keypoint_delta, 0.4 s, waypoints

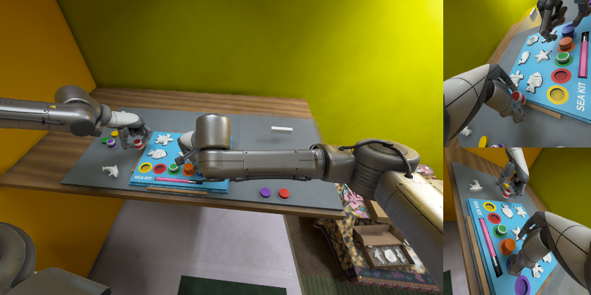R -94 499 422, -1 100 2, -57 -3 82, 27, tips 15 21 122, 17 80 123, 7 47 79, -11 44 70. L -290 505 513, -1 100 0, -75 -1 -66, 12, tips 16 -30 122, 18 -70 123, 7 -48 67, -11 -47 60. Base. Head 15 46. Camera 573, 0 71 70, 100 -1 0

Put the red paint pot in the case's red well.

R580478486502500496497500503t500500500i500500500m500500500r500499501 L568504435512501508496501489t500494499i500505498m500500500r500500500 B500500500
